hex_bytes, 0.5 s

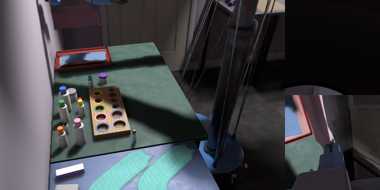R -250 475 1426, -12 87 48, -20 -50 84, 2. L -432 475 1379, -15 76 63, -18 -64 74, 2. Base. Camera 1565, 0 60 80, 100 -1 0

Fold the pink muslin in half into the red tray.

8077C586A800800800FC97FF7B1864800800800FFF800800800
